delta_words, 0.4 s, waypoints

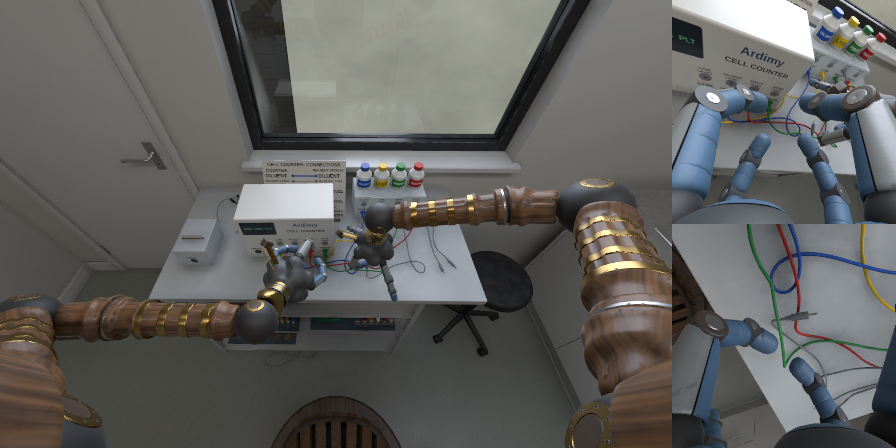R 118 807 497, 2 99 14, 89 -8 45, 25, tips 0 -22 163, 146 0 158, 0 23 163, -146 0 157. L -90 662 428, 23 48 85, 39 -84 37, 56, tips 0 37 179, 38 0 178, 0 -38 179, -38 0 179. Base. Head 0 50. Camera 1746, 0 77 64, 100 0 0

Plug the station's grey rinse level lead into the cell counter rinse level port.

R left 2 up 4 away 19 tipaway 4 cw 17 tipleft 2 close 1t500500500i500500500m500500500r500500500 L down 1 open 1t500500499i500500500m500500500r500500500
